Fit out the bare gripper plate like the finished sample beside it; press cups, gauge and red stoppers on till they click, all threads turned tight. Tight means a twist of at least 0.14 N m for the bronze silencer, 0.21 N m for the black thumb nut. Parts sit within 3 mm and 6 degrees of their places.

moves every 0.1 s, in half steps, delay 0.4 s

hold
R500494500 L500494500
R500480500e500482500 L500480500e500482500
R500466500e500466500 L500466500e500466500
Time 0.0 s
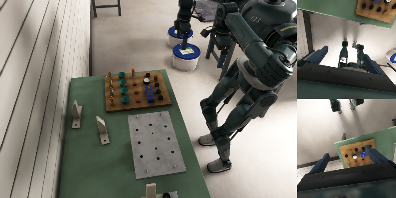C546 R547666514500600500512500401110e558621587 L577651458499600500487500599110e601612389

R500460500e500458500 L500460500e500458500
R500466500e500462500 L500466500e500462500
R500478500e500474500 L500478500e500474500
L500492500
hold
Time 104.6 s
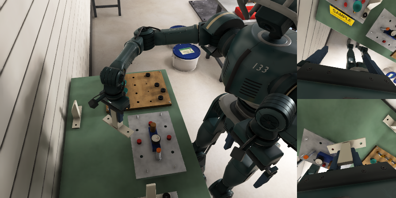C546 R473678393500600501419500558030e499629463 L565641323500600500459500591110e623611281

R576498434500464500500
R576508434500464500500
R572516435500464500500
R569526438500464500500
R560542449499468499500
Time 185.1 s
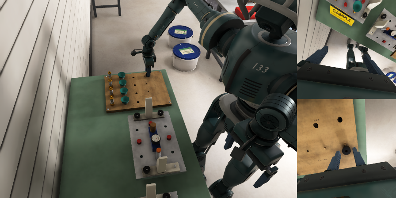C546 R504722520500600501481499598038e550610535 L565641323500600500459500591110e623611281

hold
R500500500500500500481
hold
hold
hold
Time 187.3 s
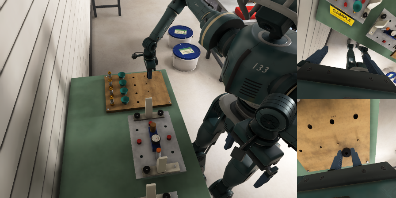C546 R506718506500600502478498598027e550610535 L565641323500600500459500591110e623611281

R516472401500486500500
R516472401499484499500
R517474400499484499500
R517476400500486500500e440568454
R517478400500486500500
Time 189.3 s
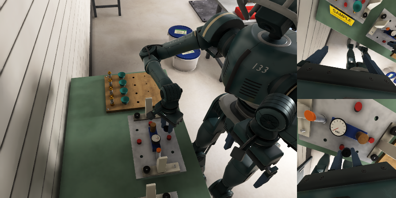C546 R524698393501600501429500570027e506653464 L565641323500600500459500591110e623611281

R513510420499488501500
R507520450
R503526479
R500518497499500499500
R499508501
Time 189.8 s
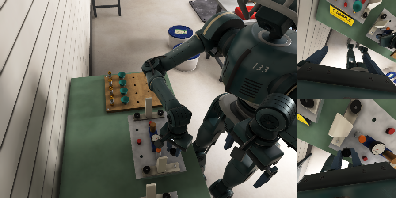C546 R528698363501600501419500558027e511651432 L565641323500600500459500591110e623610281

hold
hold
hold
hold
hold
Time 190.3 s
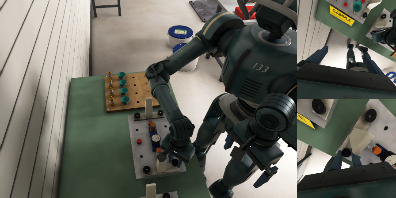C546 R529702358501600501418500557027e513652430 L565641323500600500459500591110e623610281

R500502500
R501506499
R501510499
R500512500
R500516500
R500516500
R500510500
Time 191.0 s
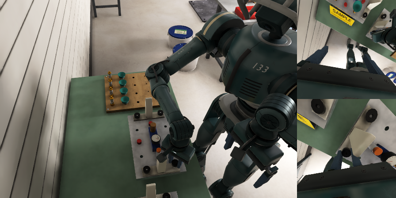C546 R529703358501600501418500557027e513653430 L565641323500600500459500591110e623611281

hold
hold
R500502500500538500500
R500502500500574500500
R500502500501586501500
R499502501501582501510
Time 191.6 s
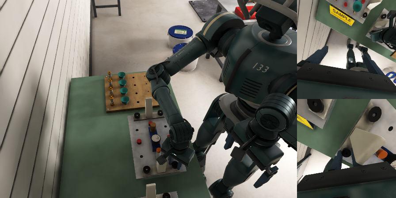C546 R529706358501600501418500557027e513654430 L565641323500600500459500591110e623611281

R497500500500552500505
R497500500499518501500
R482498500498502509500
R467496497497498516500
R477498490496500513500
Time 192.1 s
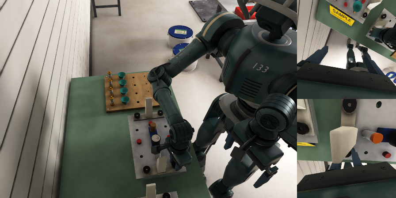C546 R529706358501600501468499595037e515658431 L565641323500600500459500591110e623611281

R501500484
R538500497
R562498515e510520501
R549498523e506520511
R511498521
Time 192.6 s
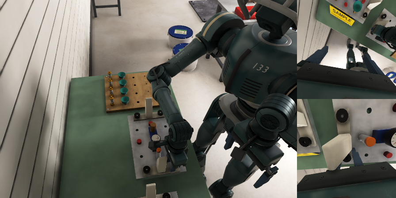C546 R525706357493600499471499596032e515656431 L565641323500600500459500591110e623611281

R462500503
R438502485
R452502478
R489502482501500501500
R537500498
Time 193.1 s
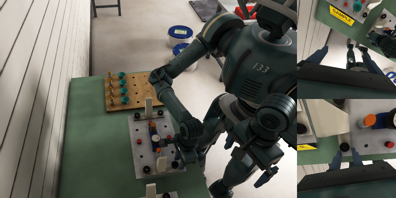C546 R533706360493600498470500596033e515659432 L565641323499600500459500591110e623611281

R560500517
R548500522
R510500519
R462500503
R438500485
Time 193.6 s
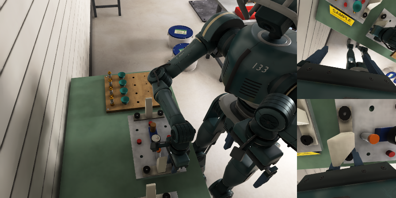C546 R529706357492600499471499596032e516658430 L565641323500600500459500591110e623611281

R449500479
R486500482
R535500497
R562500515
R551500521
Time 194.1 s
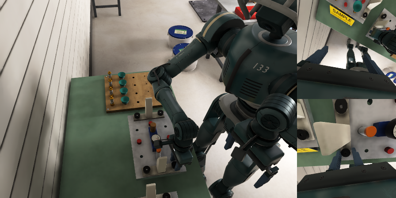C546 R527706358493600498470500595033e515658432 L565641323499600500459500591110e623611281

R510500519
R463502505
R438502485
R449500479
R489500482
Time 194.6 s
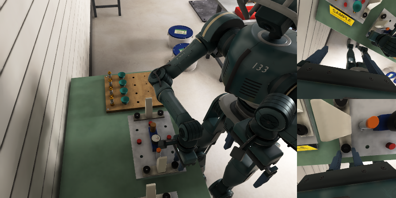C546 R534706359492600498470499595032e516659432 L565641323499600500459500591110e623611281

R537500495
R562500515
R548500524
R510500519
R462502503
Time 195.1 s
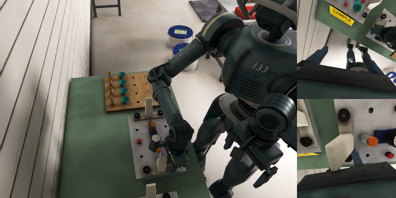C546 R526706356493600498471499596032e516657430 L565641323500600500459500591110e623611281

R437500483
R449500479
R486500482
R535500497
R562500515
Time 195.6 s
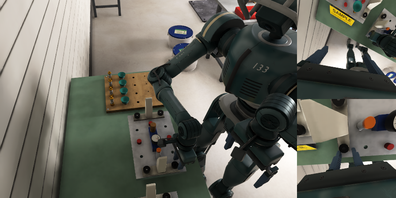C546 R529706358493600497470500595033e515657432 L565641323499600500459500591110e623611281

R549500523e506520511
R511500521
R462500503
R438500482
R449500479
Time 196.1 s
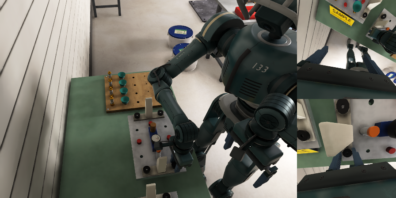C546 R533706358492600498470499595032e516659431 L565641323500600500459500591110e623611281

R489500482
R538500497
R562500515
R547500523
R510500519
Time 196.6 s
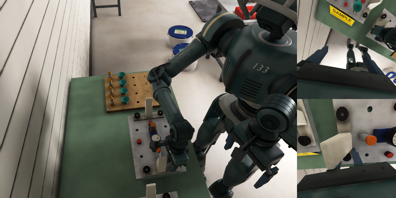C546 R525706357493600498470500596032e515657430 L565641323500600500459500591110e623611281

R462502503
R437502483
R451502480
R489500482
R537498495
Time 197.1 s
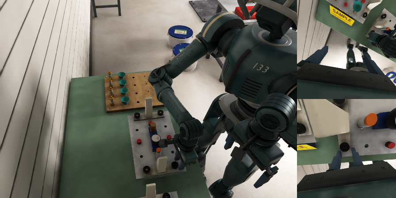C546 R533706360493600498470500595033e515659432 L565641323499600500459500591110e623611281

R562498515
R549500523
R510500519
R462502503
R437500483
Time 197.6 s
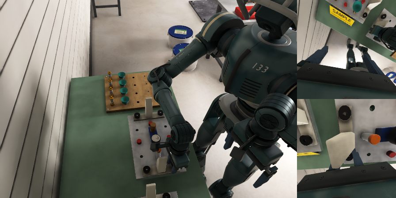C546 R529707357492600499471499596033e516658430 L565641323500600500459500591110e623611281

R449500479
R489500482
R537500498
R562500515
R549500523
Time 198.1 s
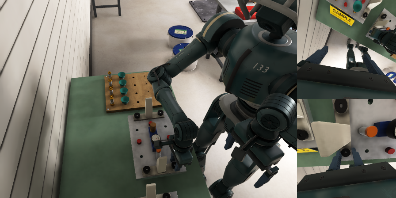C546 R526707357493600498470500595032e515657431 L565641323499600500459500591110e623611281

R514500521
R462500503
R437500483
R442500478
R484502482
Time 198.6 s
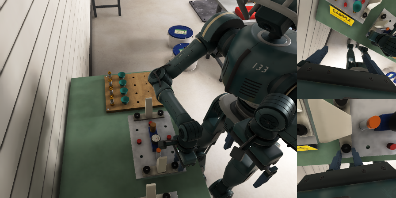C546 R534707359493600498470500595032e516659431 L565641323500600500459500591110e623611281

R535500497
R562500515e513522501
R555500523
R517498520500500497500
R482502505504500490500
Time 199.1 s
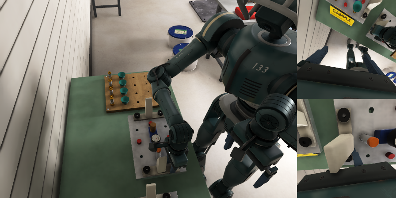C546 R525707356493600498470499596032e515656430 L565641323500600500459500591110e623611281

R471502487505500483500
R475502486505502488500
hold
hold
R500498500
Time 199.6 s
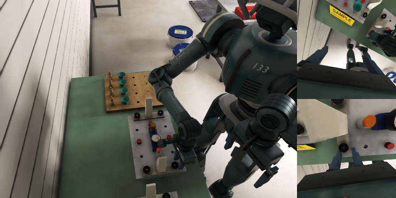C546 R532707359498600500470500595032e516659432 L565641323499600500459500591110e623611281

hold
hold
R500500500500454500500
R500500500499416499487
R499500499499440499500
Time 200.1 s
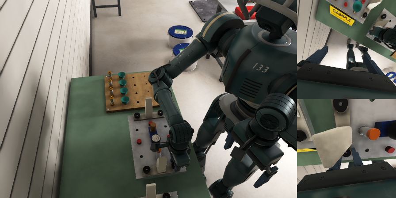C546 R529707358501600501471499596032e516658431 L565641323500600500459500591110e623611281

R500500500500480500500
hold
R499500501500506500500
R499500501500536500491
R499500501501568501500
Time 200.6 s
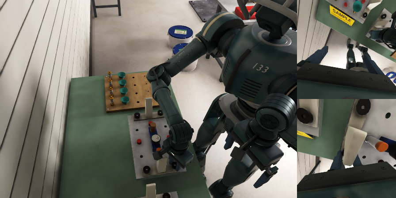C546 R529707358501600501435500576027e514656431 L565641323500600500459500591110e623611281

R500500500501584501500
R500500500500584500500
R499500501500552500490
hold
hold
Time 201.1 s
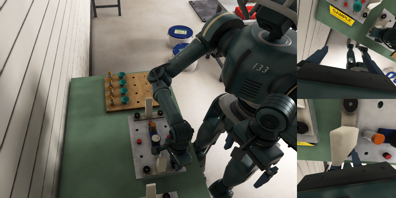C546 R529707358501600501471499596029e516658431 L565641323500600500459500591110e623611281

hold
hold
R499500501501540501500
R499500501501572501500
R500500500500552500500
hold
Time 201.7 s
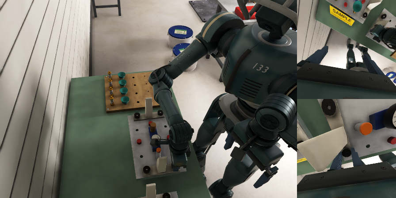C546 R529707358501600501493499600028e516659431 L565641323500600500459500591110e623611281

hold
R500500500500502500491
hold
hold
hold
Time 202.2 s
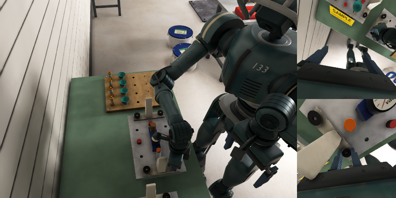C546 R529707358501600500527499596027e518662431 L565641323500600500459500591110e623611281

hold
R500500500500502500512
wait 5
R501472501
R500442503e478462494
R491420513501496501500e459430501
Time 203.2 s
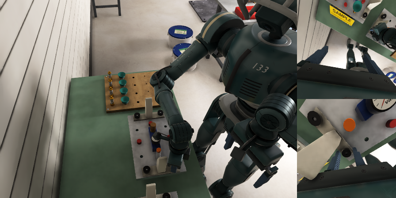C546 R529707358501600500528499596039e518662431 L565641323500600500459500591110e623611281

R479414527503492500494e447410517
R464426549501490499500e444414544
R450446568500490500500e448426569
R440472581500490500500e458448589
R436492585501490499500e471474595
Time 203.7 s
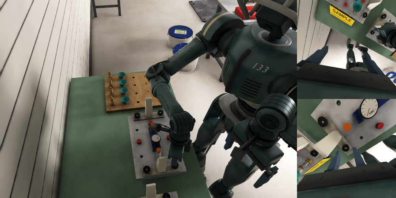C546 R528693360500600501526499597039e513654431 L565641323499600500459500591110e623611281

R435504587501490499500
R434508586501490499500
R436510585501490499500
R435510587501490501500
R436508585501490501500
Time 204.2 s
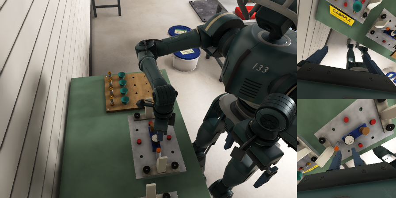C546 R513684380501600501517499599033e501637450 L565641323499600500459500591110e623611281

R435508584500490500500
R435510584500490500500
R435510584501492501500
R436508583500492500500
R438508584500490500500
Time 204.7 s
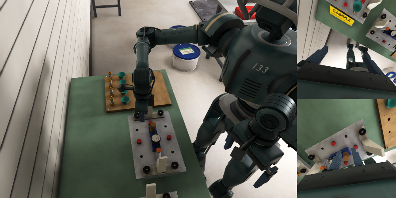C546 R496686404501600501507499600033e501636476 L565641323499600500459500591110e623611281

R436508585501490501500
R435510587501490501500
R434512586500490500500
R436514583500490500500
R439526580500490500500
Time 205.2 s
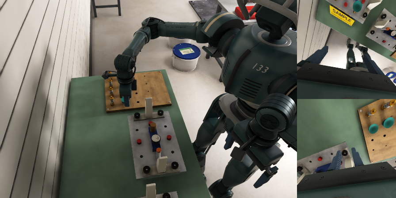C546 R476689431500600501497499600033e508634498 L565641323499600500459500591110e623611281

R446544572499490501500
R459562555500492503500
R472572534501492501500
R487562515
R496544504
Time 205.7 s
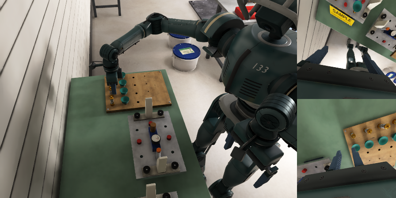C546 R459696454501600500487500599033e513634505 L565641323499600500459500591110e623611281

R500522500
hold
R501500499
hold
hold
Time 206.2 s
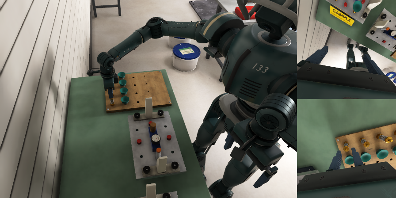C546 R456710458500600501484499599033e513638504 L565641323500600500459500591110e623611281

hold
R500520500
R500540500
R501554499499500499500
R499558499
R500554500
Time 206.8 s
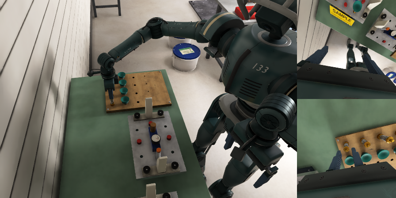C546 R456710458500600501484499599033e513639503 L565641323500600500459500591110e623611281

R500544500
R500528500
R500510500
hold
R500500500500500500481
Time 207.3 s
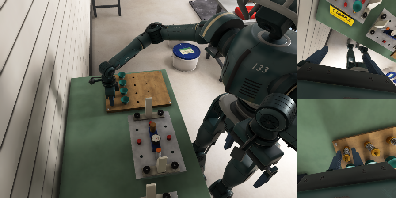C546 R456724458501600501484500599033e512645499 L565641323500600500459500591110e623611281

hold
hold
hold
hold
hold
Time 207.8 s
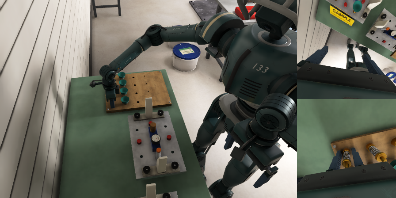C546 R456727458501600501484499599027e512645499 L565641323500600500459500591110e623611281

R501472499500500500490
R503446494
R515436468
R531442439500500500500
R537448423
R540454417
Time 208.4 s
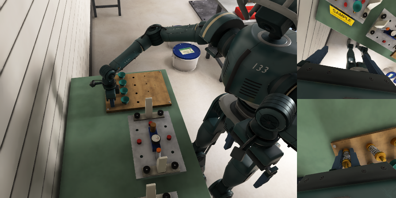C546 R456723458500600501484499599021e512643501 L565641323500600500459500591110e623611281

R538456416
R541460416
R542462414e478492456
R542466414
R542470411
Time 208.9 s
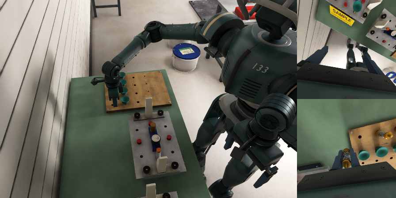C546 R464709442500600501484499599021e510641498 L565641323500600500459500591110e623611281

R543474410
R543480410
R542484409
R542488409
R543492407
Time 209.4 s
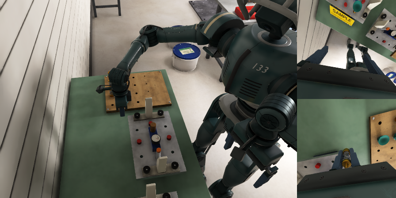C546 R476699415500600501484499599021e503640482 L565641323500600500459500591110e623611281

R546496407
R545500408
R539504414500500500500
R534508426
R522518455
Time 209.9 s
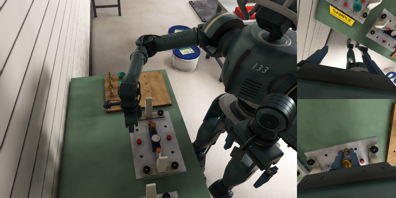C546 R488695389501600501484499599021e501641460 L565641323500600500459500591110e623611281

R509528481
R501520496
R500506500
hold
hold
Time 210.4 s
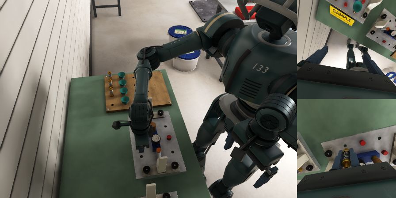C546 R496699370501600501484499599021e504643444 L565641323500600500459500591110e623611281

hold
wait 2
R500508500
R501518501
R501522501
R500520500
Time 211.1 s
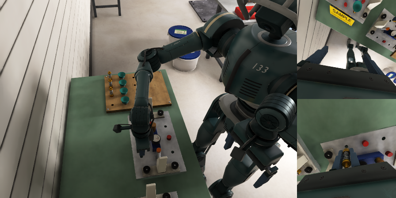C546 R496700370501600501484499599021e504644444 L565641323500600500459500591110e623611281

R500518500
R500516500
R500514500
R500516500
R500516500
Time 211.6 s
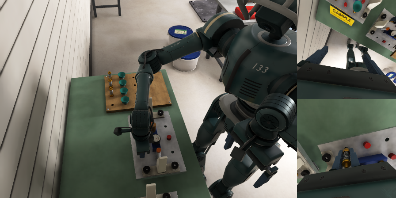C546 R497705370501600501484499599021e505646444 L565641323500600500459500591110e623611281

R500514500
hold
R500502500
hold
hold
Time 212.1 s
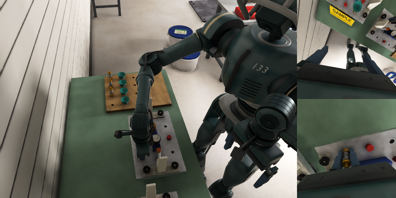C546 R496710370501600501484499599021e506648444 L565641323500600500459500591110e623611281

R500502500500500500511
hold
hold
hold
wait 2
R500474500
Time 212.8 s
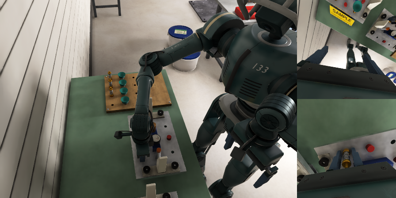C546 R496710370501600501484499599032e506648444 L565641323500600500459500591110e623611281

R501444501
R500420500
R499408501
R494404513500498500500
R487412532500496500500
R476440559501494499500
R465472581501494499500
